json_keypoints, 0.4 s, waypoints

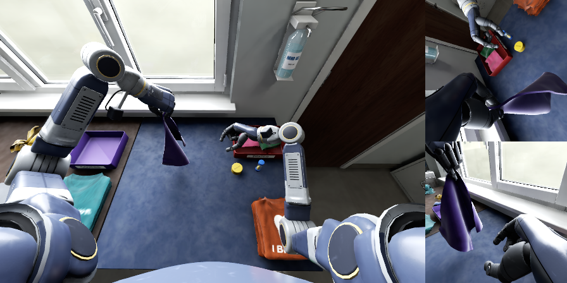R 450 -51 257, -21 65 -72, 87 46 16, 19, tips 15 23 124, 15 71 126, 6 43 74, -10 40 66, -21 39 60. L 497 176 364, 32 24 -92, -6 97 23, 0, tips 15 -43 124, 16 -53 126, 6 -45 63, -10 -43 56, -22 -42 51. Base. Head 0 54. Camera 106 1 754, 58 0 -81, 0 -100 0
{"right": {"points": [475.6, -130.0, 344.3, 432.9, -60.5, 254.0, 467.1, -42.3, 260.5], "thumb": [14.7, 22.7, 124.4], "index": [15.2, 70.8, 125.6], "middle": [6.2, 43.2, 74.0], "ring": [-9.8, 40.1, 66.1], "little": [-21.2, 39.5, 59.8]}, "left": {"points": [459.5, 147.8, 474.5, 496.7, 185.8, 366.4, 498.0, 166.3, 361.9], "thumb": [14.9, -42.9, 124.1], "index": [16.5, -53.3, 126.0], "middle": [6.2, -44.7, 62.8], "ring": [-10.0, -42.7, 55.9], "little": [-21.8, -41.8, 50.7]}, "base": [0.0, 0.0, 0.000], "head": [0.000, 0.948]}

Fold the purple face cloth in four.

{"right": {"points": [458.7, -160.3, 309.7, 422.5, -73.9, 232.1, 459.9, -62.3, 237.8], "thumb": [14.8, 22.2, 124.4], "index": [15.1, 70.6, 125.6], "middle": [5.8, 43.5, 73.5], "ring": [-9.9, 40.0, 65.5], "little": [-21.0, 39.5, 59.4]}, "left": {"points": [448.8, 148.8, 472.7, 498.7, 183.6, 368.7, 498.5, 163.8, 364.0], "thumb": [21.8, -84.5, 97.1], "index": [27.2, -8.4, 95.4], "middle": [6.2, -44.7, 63.1], "ring": [-10.1, -42.9, 55.9], "little": [-21.3, -41.6, 50.9]}, "base": [-0.2, 0.0, 0.000]}
